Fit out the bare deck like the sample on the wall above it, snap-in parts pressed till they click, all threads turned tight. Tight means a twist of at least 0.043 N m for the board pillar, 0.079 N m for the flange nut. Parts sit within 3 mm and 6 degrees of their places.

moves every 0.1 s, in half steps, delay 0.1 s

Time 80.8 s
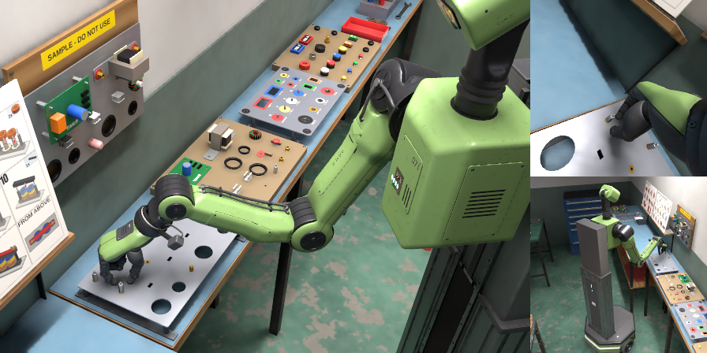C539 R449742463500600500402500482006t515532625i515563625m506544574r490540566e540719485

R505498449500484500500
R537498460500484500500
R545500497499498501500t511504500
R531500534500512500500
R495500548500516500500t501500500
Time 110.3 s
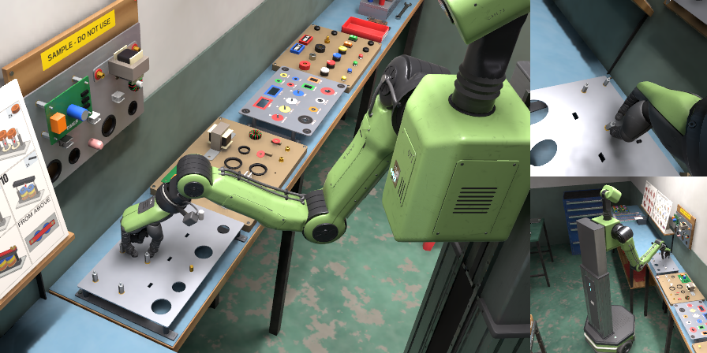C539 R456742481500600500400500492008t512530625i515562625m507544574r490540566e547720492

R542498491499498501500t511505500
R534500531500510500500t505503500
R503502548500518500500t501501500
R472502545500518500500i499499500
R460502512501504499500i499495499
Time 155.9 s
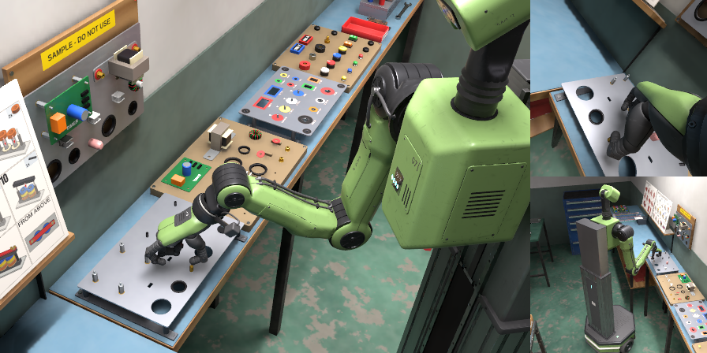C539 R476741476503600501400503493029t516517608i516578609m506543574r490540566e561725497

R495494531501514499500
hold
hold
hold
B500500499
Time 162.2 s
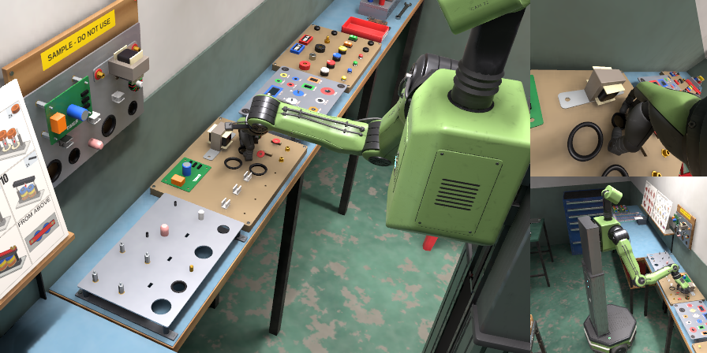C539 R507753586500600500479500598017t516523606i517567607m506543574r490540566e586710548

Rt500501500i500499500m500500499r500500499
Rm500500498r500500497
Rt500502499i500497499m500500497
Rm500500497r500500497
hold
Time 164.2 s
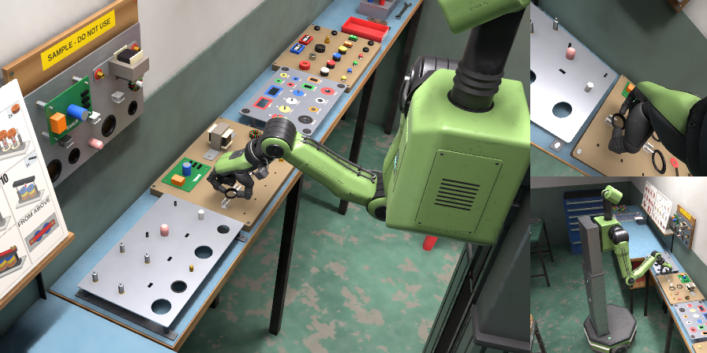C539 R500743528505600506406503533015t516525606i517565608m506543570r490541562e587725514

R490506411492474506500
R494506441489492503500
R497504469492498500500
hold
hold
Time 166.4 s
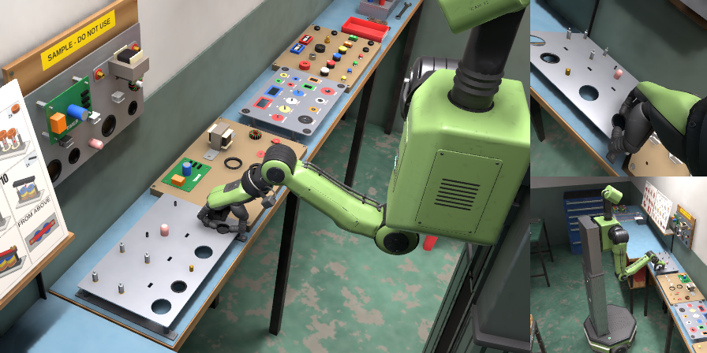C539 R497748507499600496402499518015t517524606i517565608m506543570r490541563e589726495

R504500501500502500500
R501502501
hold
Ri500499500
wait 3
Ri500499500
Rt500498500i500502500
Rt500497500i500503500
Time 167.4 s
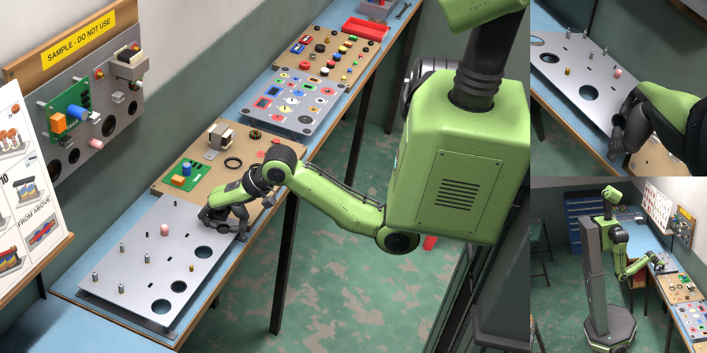C539 R497748507499600495402499519015t517525606i517566608m506543570r490541563e589726495

Rt499495500i499505500
hold
Rt499496500i499504500
hold
hold
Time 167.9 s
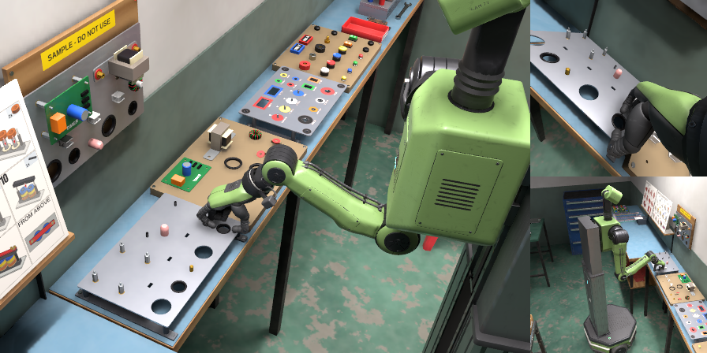C539 R497748507499600495402499519022t516520606i517570607m506543570r490541563e589726495

Rt502499500
R500496500503496500500t500499500m500500504r500499503
R500490500507488499500t500500501m500500502r500499502
R499488501508488497500t499501500r501500500
R499492501504494499500m500500499r500500498
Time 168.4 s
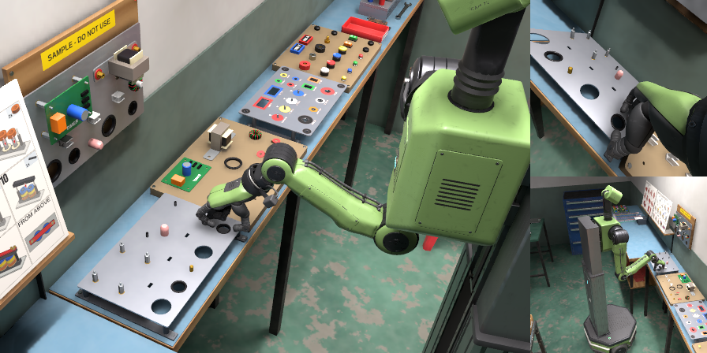C539 R497747507500600499401500513024t516518607i517572607m506543573r490540565e588726495

Rm500500501r500500501
Rt501502500i500501500m500500502
hold
Rt501508500i501492500
Rt501511500
Rt500507498i501494498m500500499r500500499
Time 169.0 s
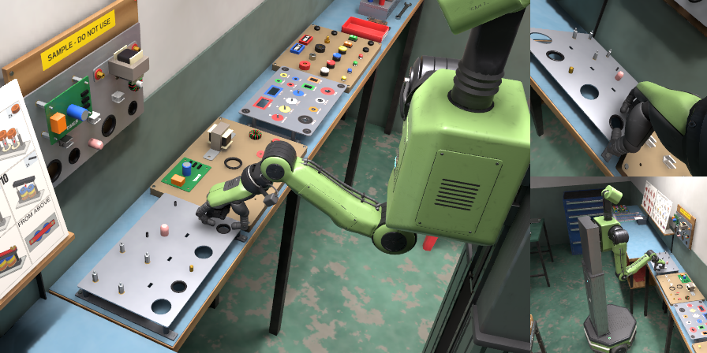C539 R497746508500600500401500512017t517524606i517569608m506543574r490540566e587726495

Rt500499500i500498500m500501500r501500500
Rt500503501i500497501m500501500r500500501
Rt500504498i501491497m500500499r500500499
Rt501500500i500498500m500499500r499500500
Rt500501499i500498499
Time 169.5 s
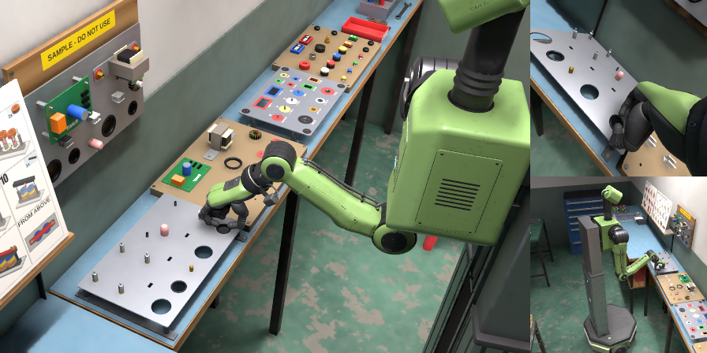C539 R497746508500600500401500512005t517531605i518560606m506544573r490540566e587726495

Rt501510497i501492497m500500498r500500498
Rt500502501i500501501m500500501r500500501
Rt500504499i500498500m500501500r501500500
Rt500496502i499506503m500500502r500500501
hold
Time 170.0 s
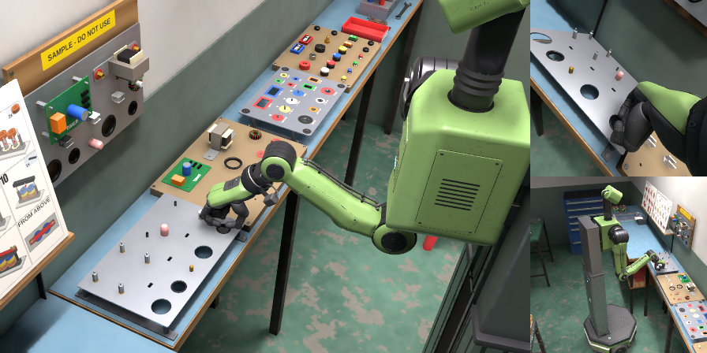C539 R497746508500600500401500512001t518535605i519558606m506544574r490540566e587726495

hold
R500506500
R501514499
R501516499
R501516499
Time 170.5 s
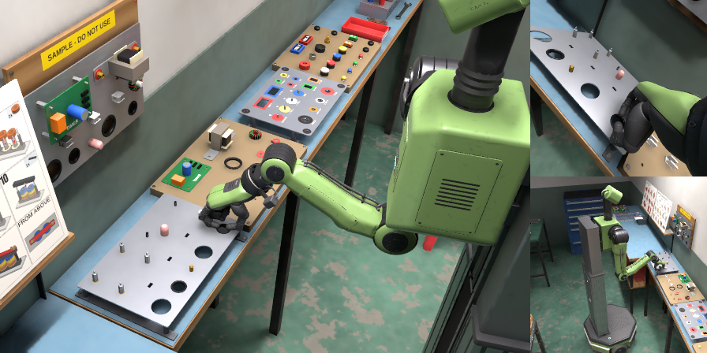C539 R497748508500600500401500512005t518532606i518561607m506543574r490540566e588726495

R503520500
R503524500t500499501
R501528501t500499502i499501502
R501532501i499501503
R503532500i499502502
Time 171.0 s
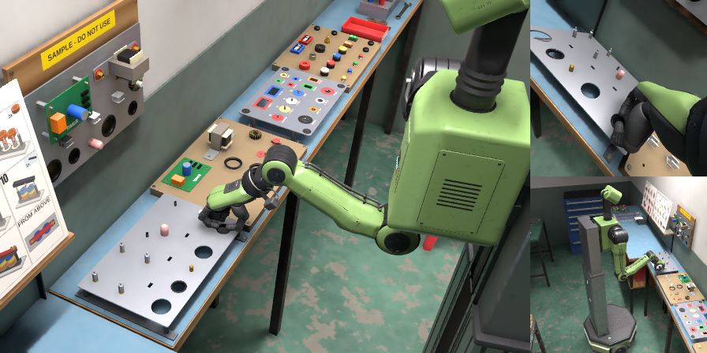C539 R497748508498600500401498512004t517533604i518561606m506543574r490540566e589726495

R503532500t501501501i500499501m500500499
R503526500t501504500i500497500m500500497r500500497
R501516501t501505499i501495499
R503508500t501506499i501494499m500500497
R506500500m500500497r500500497
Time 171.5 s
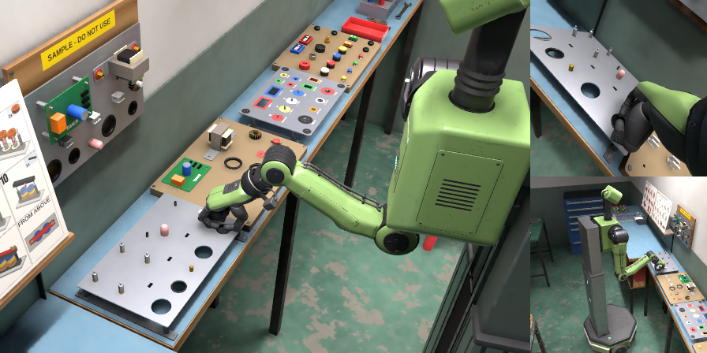C539 R496749508499600500401499512000t518537603i519559604m507543572r490540563e588726495

R506496500t500500501i500498502m500500497
Rt499493504i498506505m500500502r500500504
Ri498506504m500500502
hold
Ri499504502m500500502
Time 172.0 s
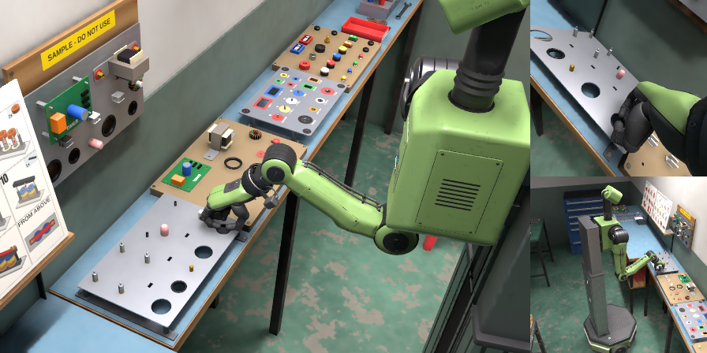C539 R497748508500600500401500512002t517534606i518560607m507543571r490540566e588726495

Rt500498500i499504501
R500500500t500498500m500500502
Rt500498500m500500502
Rt500499500
hold
Ri500501501
Rt500501500
R500502500
R500504500
R500506500
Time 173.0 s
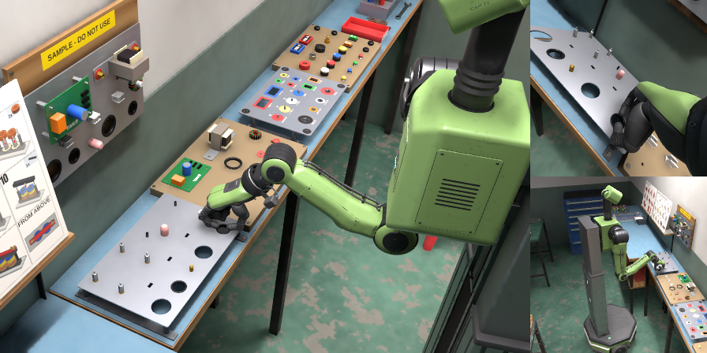C539 R497748508500600500401500512006t517532606i518563608m507543574r490540566e588726495

Ri499500501
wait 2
R504486513501504499500t500492501i499507501
R511470531500514497500t499486501i497518501
R520476568499532496500t498484503i497519502
R530492603499550493500t498487503i498511502
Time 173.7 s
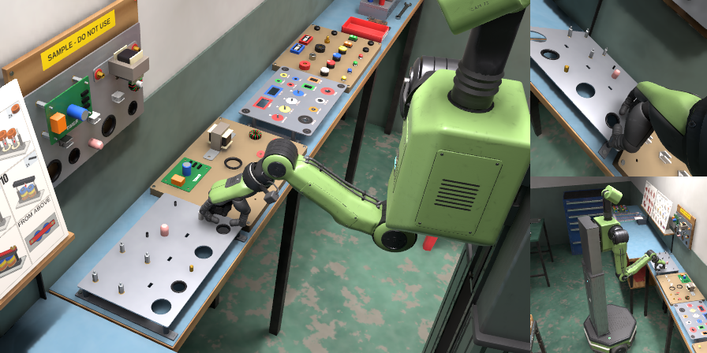C539 R498745511500600500401501517015t517526607i517569609m507543574r490540566e588726498

R535502621499560493500t499493502
R536504626500564494500
R537504624503564497500
R537502624503566500500
R539502620504568501500
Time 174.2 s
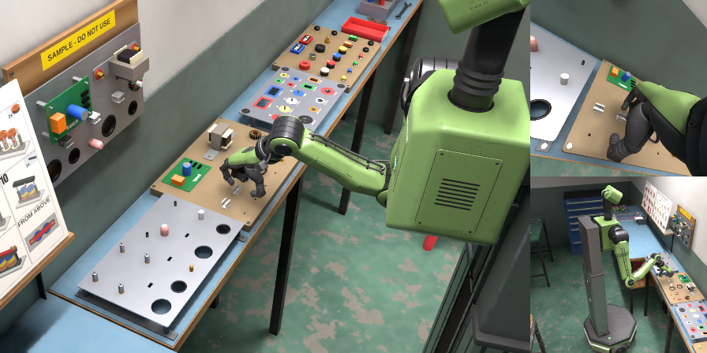C539 R508745541505600497424505565033t516514610i515581611m507543574r490540566e594721528

R535500610504564504500
R527500586506550506500
R520500559504534504500
R511498531503518503500
hold
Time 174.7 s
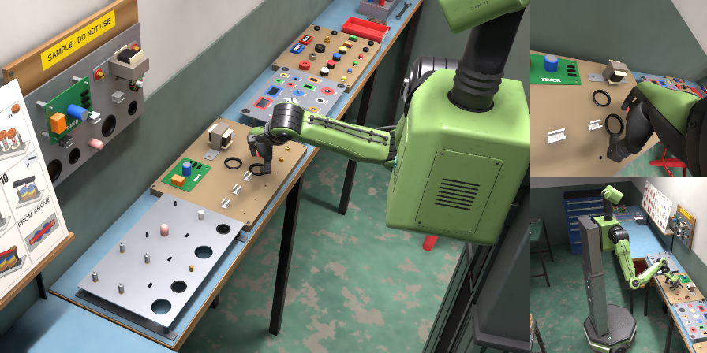C539 R516745567500600499466501594033t516514610i515581611m507543574r490540566e598712545

hold
hold
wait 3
R499520496500490500500
R499538493500482500500
R500538494500482500500
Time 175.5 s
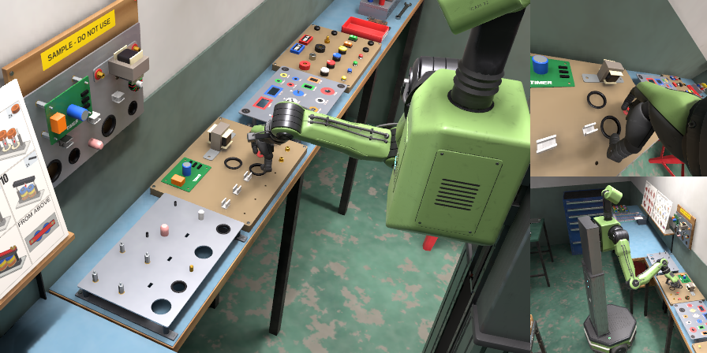C539 R516747568500600500466500594033t516514610i515581611m507543574r490540566e599712546

R500528497500488500500
R500516497500494500500
R501508499
hold
Rt500498500
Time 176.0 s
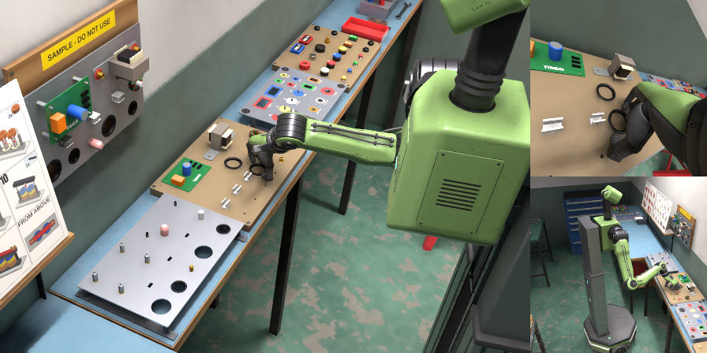C539 R516752567499600500457499590033t515514609i515581610m507543574r490540566e602712544

Ri500499501
hold
Rt501504498i501495498
Rt501506498i501495498
Ri501495498
Ri500501500
Ri500501500
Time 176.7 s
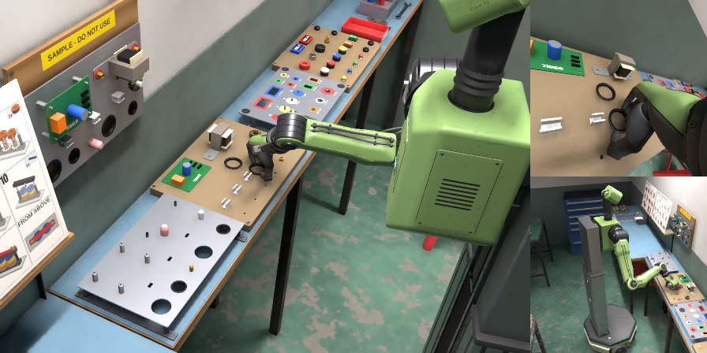C539 R516753567499600500457499590027t516518607i516578608m507543574r490540566e602712544

Ri500498500m500500498r500500498
Rm500500497r500500497
hold
Rm500500497r500500497
Ri500498500r500501498
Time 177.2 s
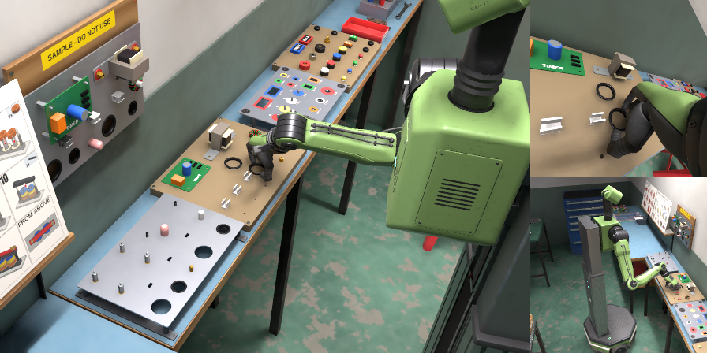C539 R516753567499600500457500590027t516519607i516579608m507543571r490540563e602712544

Rm500501498
R500500497
R500490497499504499500
R499480499499508499500
R499474501500510500500t500501500
R500474500500508500500m500500501
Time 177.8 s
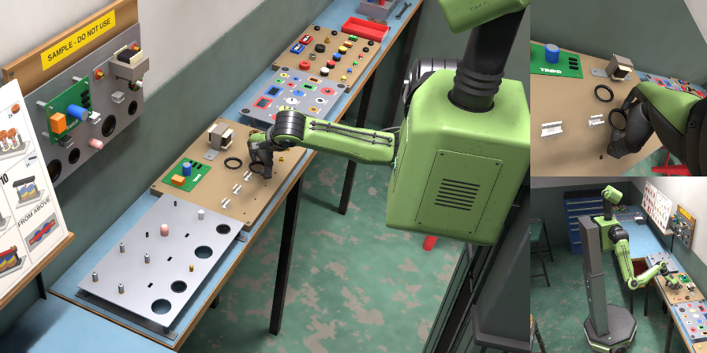C539 R516750567500600500460500592027t516519607i516578608m507544569r490541562e601713545

R499472493500506500500r500500501
R493472482499498499500
R481484451496476496500t500501499
R473494420494454494500
R465500396496440496500
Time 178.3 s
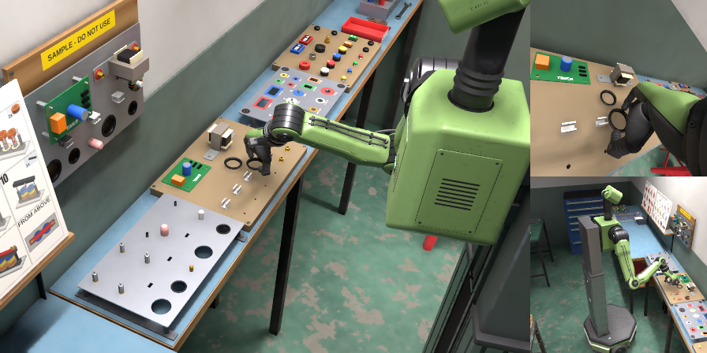C539 R514744559502600498452503588027t516519607i516577608m507544570r490541563e597714543

R461502383496432499500
R458502374496432501500
R460500373499434504500t500501500
R460502376500436506500
R463502381500442506500
